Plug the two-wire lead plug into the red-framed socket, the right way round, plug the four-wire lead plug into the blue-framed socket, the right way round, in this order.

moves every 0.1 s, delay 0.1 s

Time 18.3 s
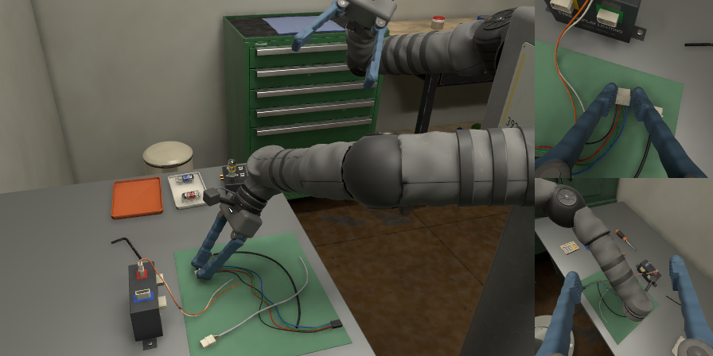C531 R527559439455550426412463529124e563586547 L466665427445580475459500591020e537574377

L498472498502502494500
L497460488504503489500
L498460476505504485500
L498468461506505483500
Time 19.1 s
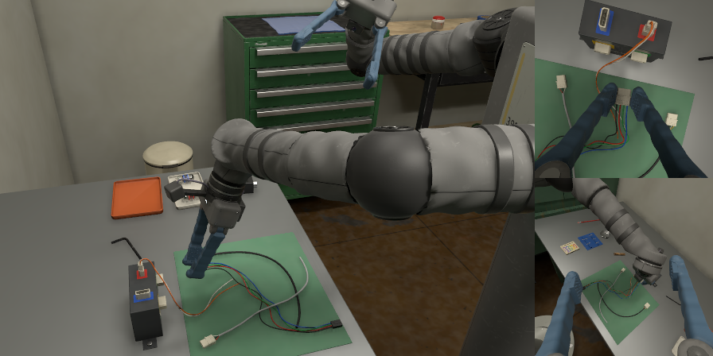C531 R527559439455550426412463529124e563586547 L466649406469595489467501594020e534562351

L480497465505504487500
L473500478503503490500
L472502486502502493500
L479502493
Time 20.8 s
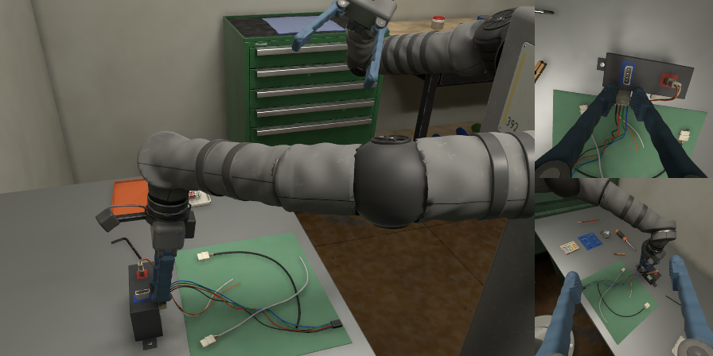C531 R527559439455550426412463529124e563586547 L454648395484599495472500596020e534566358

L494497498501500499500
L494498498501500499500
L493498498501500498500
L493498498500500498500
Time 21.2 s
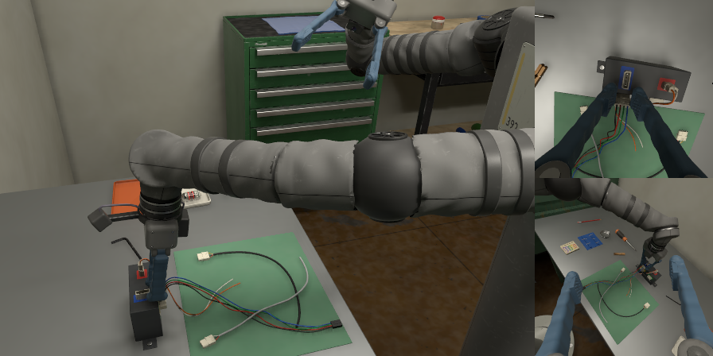C531 R527559439455550426412463529124e563585547 L452647395486599497472499596020e534567362

L494496498
L496492499
L497485499500496500500
L498476499501488501500
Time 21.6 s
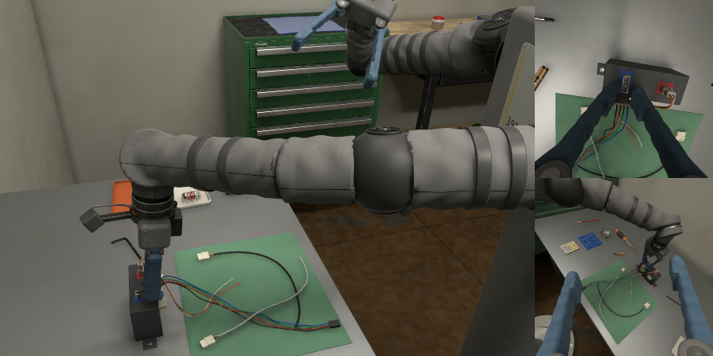C531 R527559439455550426412463529124e563585547 L451646395488599497472500596020e535567366

L499475499503474501500
L500483500505458502500
L501492500507445502500
L501497501508437502500
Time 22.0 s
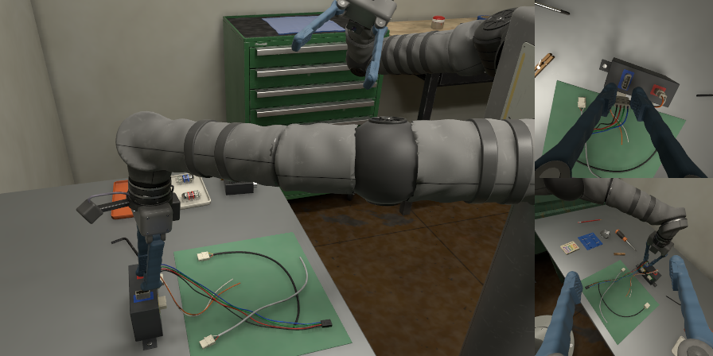C531 R527559439455550426412463529124e563586547 L450639394488599496443496582020e534563363

L500499500508434502500
L500500500508433502500
L499501498507440502500
L498502494504453502500
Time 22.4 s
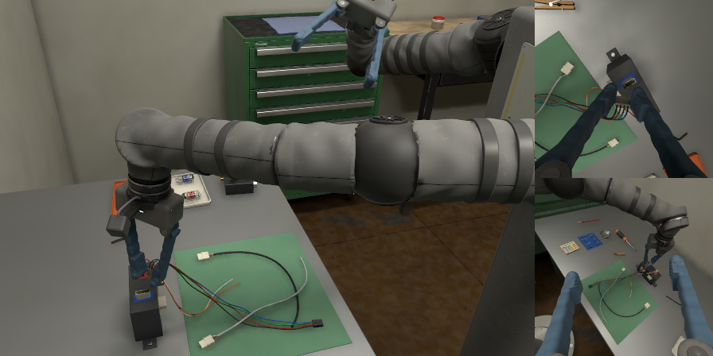C531 R527559439455550426412463529124e563586547 L450639394488599496405490531020e534563364

L496502490502464502500
L495503489501471502500
L495503490500478502500
L497503494500487501500
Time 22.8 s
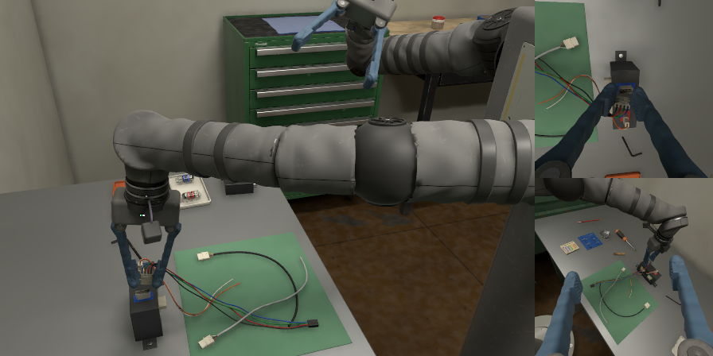C531 R527559439455550426412463529124e563586547 L449640391488599494403487480020e534564365

L498503497
hold
L500501499
hold
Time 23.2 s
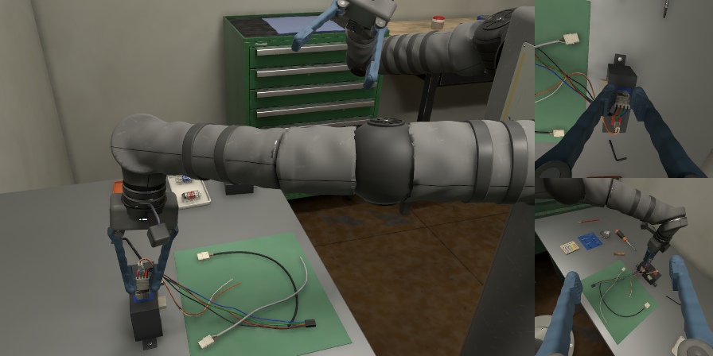C531 R527559439455550426412463529124e563586547 L449640390488599493405486473020e534565366

hold
hold
L499502500500499500500
L498504500501499499500
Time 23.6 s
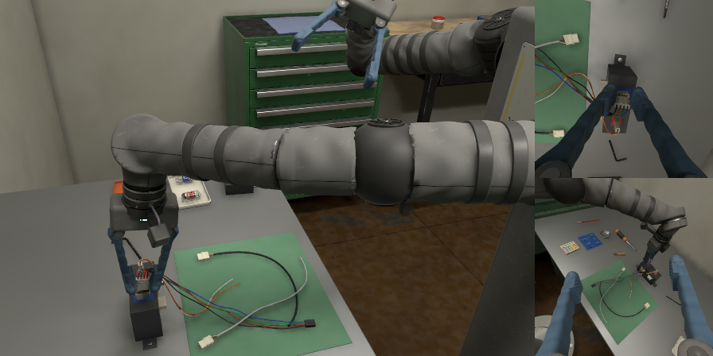C531 R527559439455550426412463529124e563586547 L449640390488599493405486473020e534565366

L499506500
L499506501500499500506
L500505500
L501505501
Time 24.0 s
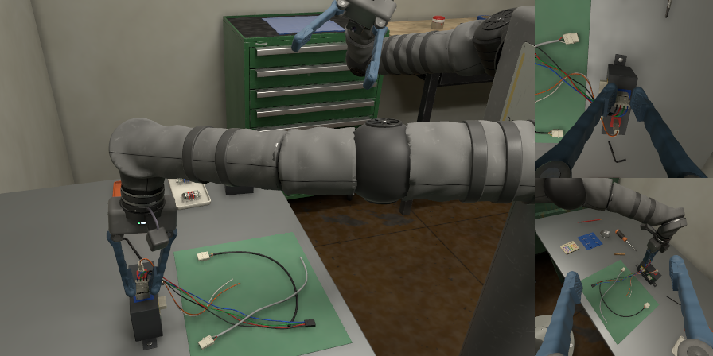C531 R527559439455550426412463529124e563586547 L448642390488599493405487471020e535567370

L501506500500500500500
L501508501
L501509501
L500510501
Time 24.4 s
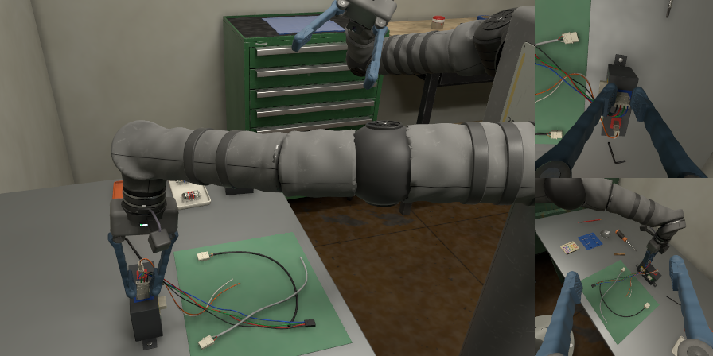C531 R527559439455550426412463529124e563586547 L448643390488599493405486471021e535567369

L500510501
L500510501
hold
hold
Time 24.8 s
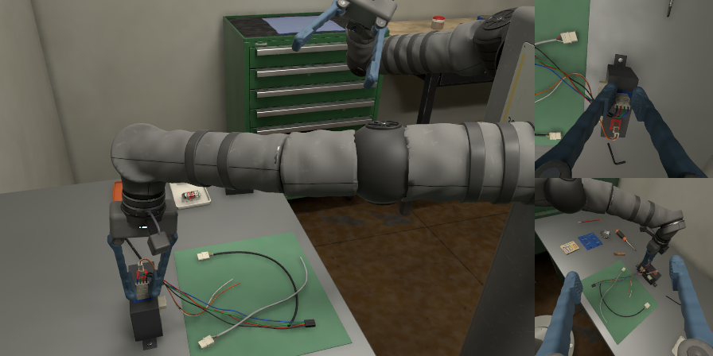C531 R527559439455550426412463529124e563586547 L448644390488599493405487471021e535568372

hold
hold
L500504500
L500501500500500500510
L500501500500500500504
